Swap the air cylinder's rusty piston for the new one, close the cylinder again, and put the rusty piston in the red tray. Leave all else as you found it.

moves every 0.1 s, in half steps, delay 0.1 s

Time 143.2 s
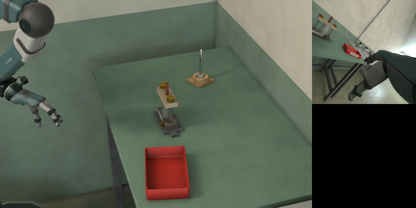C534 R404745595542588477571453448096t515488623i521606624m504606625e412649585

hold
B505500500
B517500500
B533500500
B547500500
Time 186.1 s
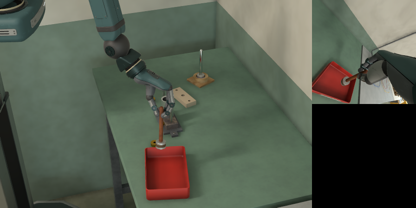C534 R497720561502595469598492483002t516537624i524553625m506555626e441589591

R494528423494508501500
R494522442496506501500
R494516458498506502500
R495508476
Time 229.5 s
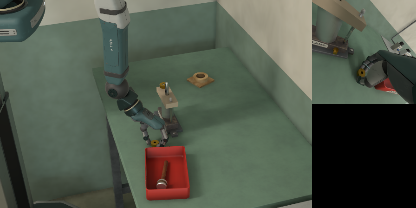C534 R490768595499600500595500468022t515529624i523567625m506565625e458627602

Rt500509498i500496499m500497498
Rt501509498i499494499m500495499
hold
Rm500495499
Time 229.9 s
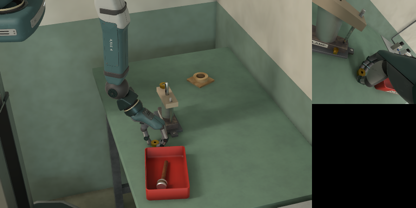C534 R490768595499600500595501468020t515530624i524566625m506564625e458627602

Rt501511497i499493498m500495498
hold
R500496500t501512497m500495498
R500478500
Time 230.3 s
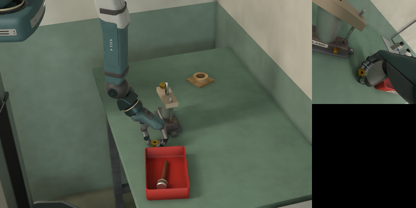C534 R490768595499600500595501468019t515530624i524565625m506564625e458627602

R500456500
R502434500t501513496i499493498
R503422505
R508412512500496500500t501515496i499492498m500494498
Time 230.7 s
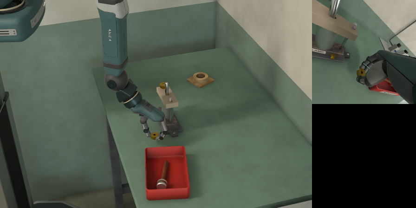C534 R490756595500600500595500468019t515530624i524565625m506564625e457615603

R512408519500494500500
R519408528500492500500t501514496
R526412540500490500500
R536426554500486500500
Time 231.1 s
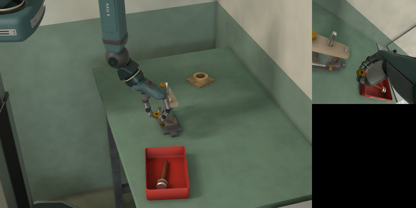C534 R493739599500600500596500472019t515531624i524566625m507564625e454601606

R544442564500484500500
R545468569500482500500
R541488566500484500500
R531510549500488500500
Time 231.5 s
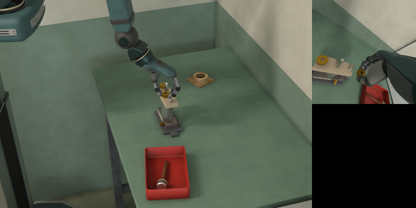C534 R503729613500600499599500485019t515531624i524566625m507564625e452591618

R517522528
R508518512
hold
R500500502500500500500
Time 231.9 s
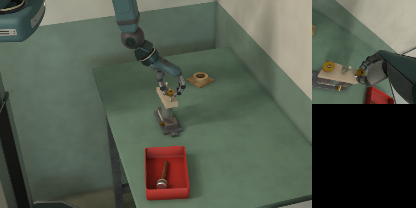C534 R505732617500600500599500487019t515531624i524566625m507564625e454594620

hold
hold
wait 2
R500504500
R498508498
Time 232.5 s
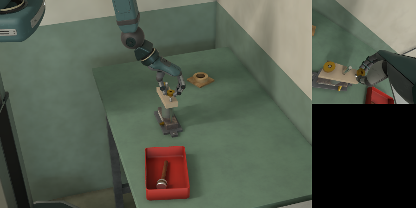C534 R505732617500600500599500488019t515531624i524566625m507564625e454594620

R498510498
R500508498
R500510500
R498510500
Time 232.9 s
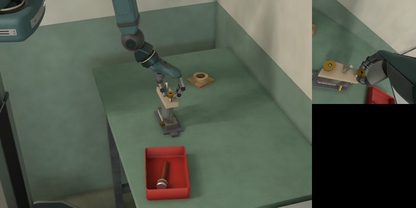C534 R505734617500600500599500487019t515531624i524566625m507564625e455596620

R498512500
R500510500
hold
hold
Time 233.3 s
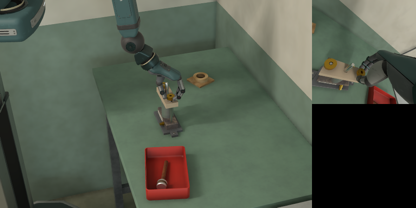C534 R504736617500600500599500487019t515531624i524566625m507564625e456598620

R500500500t502514496i499491498
hold
Rt502511497i499493498m499495498
Rt500504499i499498499m500498499
R500502500t500499500i500501500m500501500
Rt500497500i500503500m500503500
R502502500t500495500i500505500m500505500
R508502502t500489500i500511500m500512500
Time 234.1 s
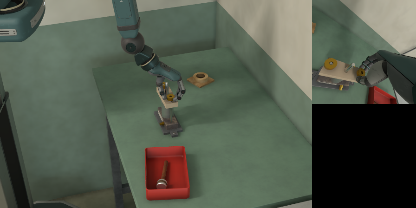C534 R504737617500600500599500487024t515528624i524568625m506566625e456598620

R516502503i500507500m500509500
R525500517500496500500t500494500
R533500529500492500500
R543498521
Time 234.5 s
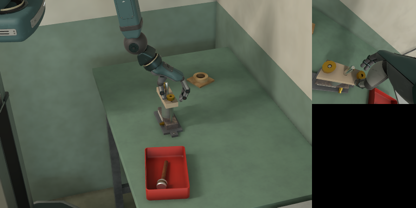C534 R507737618500600500599500488042t515518624i524576625m506575625e456599621

R546500504
R537500479500504500500t499503500
R524500462500506500500
R501500455500508500500t495503499
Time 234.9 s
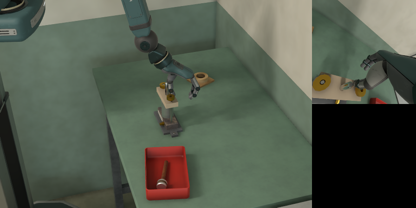C534 R516737619500600500599500489043t520518625i524575625m506576625e457602621

R480502461500508500500t493501499
R460502477500506500500t493498500
R452502496t495495501
R457502520500498500500t498493501
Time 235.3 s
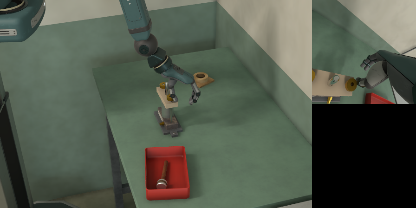C534 R513737612500600500599500484036t512525623i524575625m506576625e456600617

R472502537500494500500t501492501
R495502544500490500500t504493501
R516502542500490500500t506496501
R534500525t507500500
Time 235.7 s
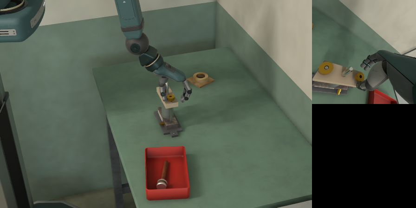C534 R509737619500600500599500489047t509513624i524575625m506576625e457600622

R544500505t507504500
R539500480500504500500t504505500
R526500463500506500500t501507500
R503500456500508500500t497507500
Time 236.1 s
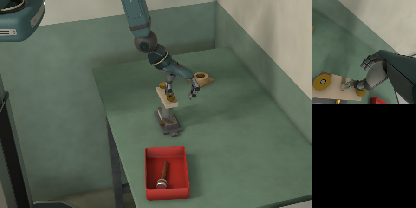C534 R516737619500600500599500489047t522514625i524575625m506576625e457602621

R480502459500508500500t493505499
R460502475t491501500
R449502498t492496500
R455504521500496500500t495493501
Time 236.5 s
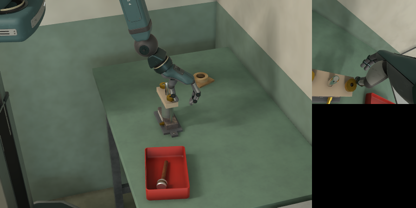C534 R513737612500600500599500484034t515527623i524575625m506576625e456600617

R469504539500492500500t499490501
R495502546500490500500t503491501
R516500542500492500500t507495501
R534500525t508499501
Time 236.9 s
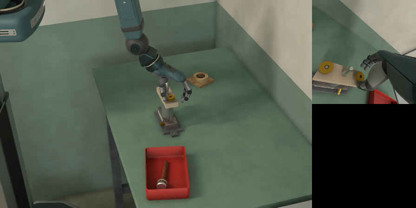C534 R508738618500600500599500489045t508516624i524575625m506576625e457600620

R544500505t507503500
R539500481500502500500t505506500
R526502465500506500500t502508499
R503500456500508500500t498508499
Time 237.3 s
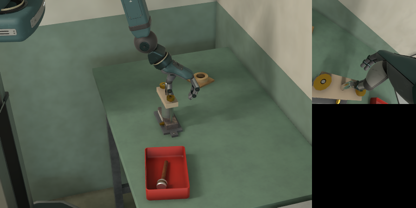C534 R516738620500600500600500490049t520512625i524575625m506576625e457602622

R480502459500508500500t493506500
R460502475500506500500t491501500
R452504496t491496501
R455504521500496500500t494491501
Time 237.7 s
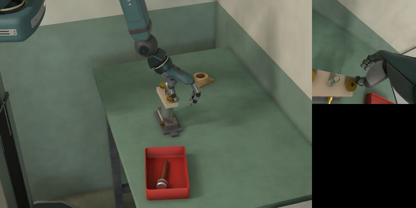C534 R513737612500600500599500484032t516528623i524575625m506576625e457601617

R468504538500492500500t498489502
R493502545500490500500t503489502
R516502542500490500500t507493501
R536502526t509498500
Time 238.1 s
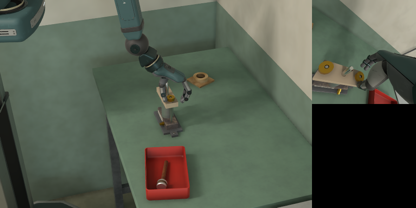C534 R509738619500600500599500489047t508514624i524575625m506576625e457600622

R544500505t508503500
R539500481500504500500t505506500
R525500466500506500500t501507500
R512500472t497508500
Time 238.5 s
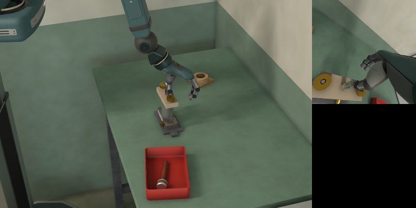C534 R516738620500600500600500490049t520512625i524575625m506576625e458602622

hold
R498500498500500500500t492502499
Rt493500499
R496500499t494499499
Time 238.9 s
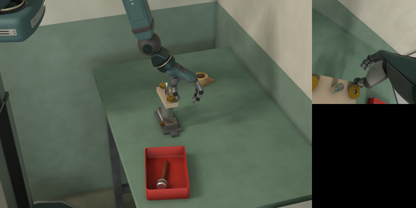C534 R518738616500600500599500488039t517521624i524575625m506576625e458603620

R487500485500504500500t496498500
R477500473500506500500t498497500
R464500478t499495501
R454502495500502500500t500494501
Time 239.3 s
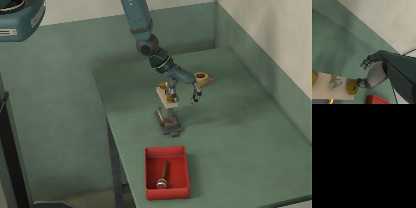C534 R515738613500600500599500485037t513523623i524575625m506576625e457601618

R457502518500498500500t501493501
R470502537500494500500t503493501
R495502544500490500500t504494501
R518500542500490500500t506497501
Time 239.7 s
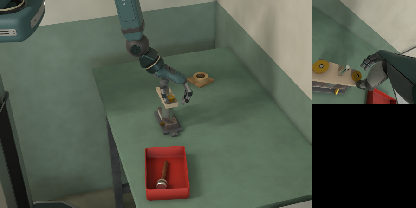C534 R508738617500600500599500488044t512516624i524575625m506576625e457600620

R534500525t503501500
R542500507t502504500
R538500483500504500500
R527500467500506500500t498505499
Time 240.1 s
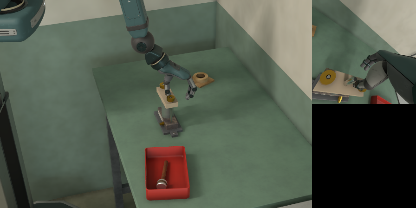C534 R515738621500600500600500491046t518515625i524575625m506576625e458602622

R507500458500508500500t496505499
R484502458500508500500t493503499
R463502472500506500500t492499500
R453502492t494495500
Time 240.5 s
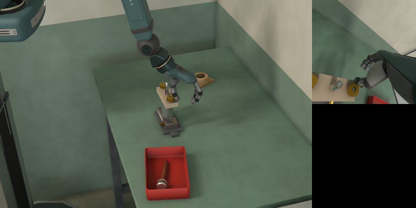C534 R515738613500600500599500485036t517524623i524575625m506576625e457602618

R456502515500498500500t496493501
R466502534500494500500t500491501
R489502543500490500500t503492501
R509500543500490500500t506495501
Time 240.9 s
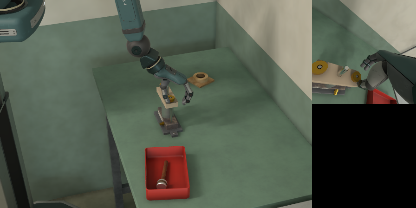C534 R508738616500600500599500487043t508518624i524575625m506576625e457600620

R531500529500494500500t507499501
R543500511t505502501
R539500488500502500500t503504500
R531500470500506500500t501507500
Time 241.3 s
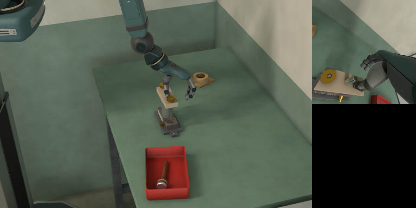C534 R514738621500600500600500491050t517511625i524575625m506576625e458602622

R509500459500508500500t498509499
R491500455500508498500t493511499
R470500467500506500500t488507499
R452502484t486499500
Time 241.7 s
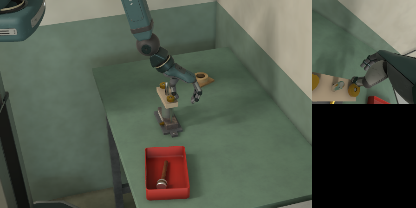C534 R516738613500600500599500485036t524525623i524575625m506576625e457602618

R449502512498498500500t490494501
R455502529498494500500t494490501
R474502527t498490501
R489502512t502492501
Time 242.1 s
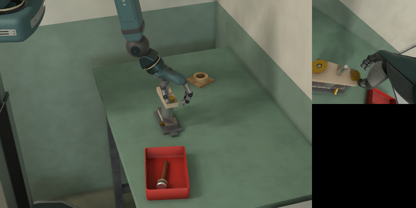C534 R508738614500600500599500486037t509523623i524575625m506576625e456600618

Rt504498501
Rt505500500
R500496500500500500500t504495500i500506500m500506500
R500474502t502492500i500509500m500509500
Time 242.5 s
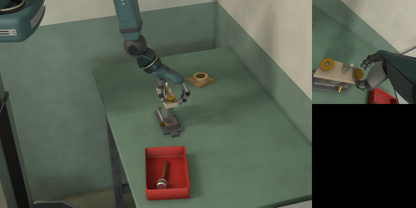C534 R506738616500600500599500487043t514517624i524576625m506576625e456600619

R500450502
R501426504500498500500
R501412513
R502408531500494500500
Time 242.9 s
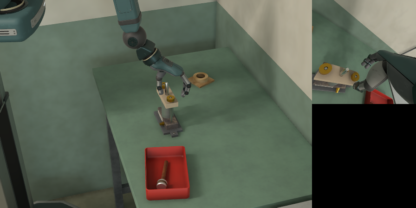C534 R507727617500600500599500487060t515510624i524584625m506584625e451588621

R504412548500490500500
R507424565500486502500
R509440573500484502500
R508462567500486500500
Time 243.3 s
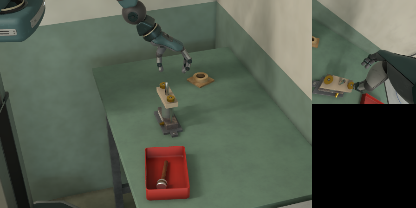C534 R508710627500600500600500495060t515509624i524584625m506584625e443575628

R505480552500490500500
R502492529500494500500
hold
R501500504
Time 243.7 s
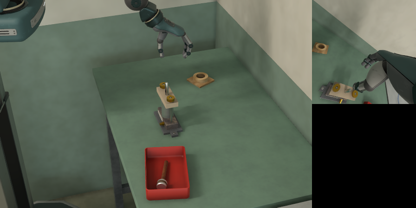C534 R509706636500600500600500502060t515509624i524584625m506584625e441574631

hold
hold
hold
hold
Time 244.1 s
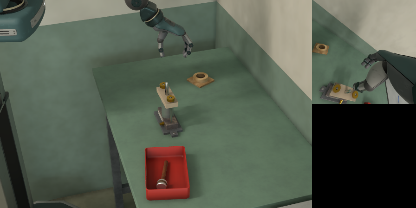C534 R509706636500600500600500502060t515509624i524584625m506584625e442574631

hold
hold
hold
hold
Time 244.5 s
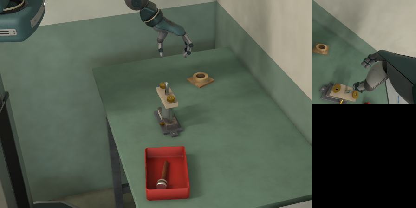C534 R509706636500600500600500502060t515509624i524584625m506584625e442574631

hold
hold
hold
hold
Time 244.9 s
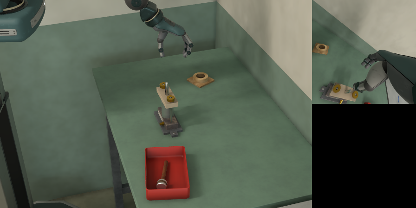C534 R509706636500600500600500502060t515509624i524584625m506584625e442574631

done
